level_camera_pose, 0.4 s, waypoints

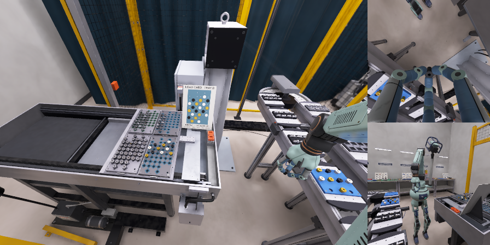R 438 528 286, 0 100 0, -22 0 98, 13, tips 0 -13 146, 13 8 145, -13 8 146. Base. Camera 626, 0 66 75, 100 0 0
R610632321500600500478500598013t500500500i500500500m500500500 B500500500

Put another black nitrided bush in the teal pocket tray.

R573633330500600500456500590000t500512494i487491492m514492492
